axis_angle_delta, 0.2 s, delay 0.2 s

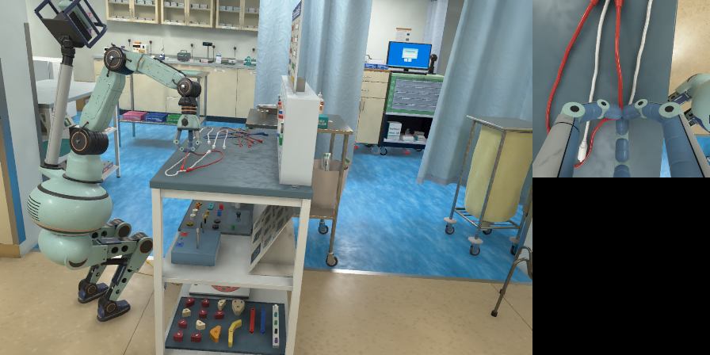R 165 -460 884, -16 -20 -97, -21 96 -16, 0, tips 0 -7 132, 7 5 132, -7 6 132. Base. Camera -811 -1680 1336, 73 60 -33, 66 -75 7

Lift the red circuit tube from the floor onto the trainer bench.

position: -0.3 -0.5 -0.2; rotation: 0.17 0.69 -0.71 0.7; gripper: 0.0; thumb: 0.0 0.8 -0.5; index: -0.9 -0.7 -0.8; middle: 1.0 -0.7 -0.9
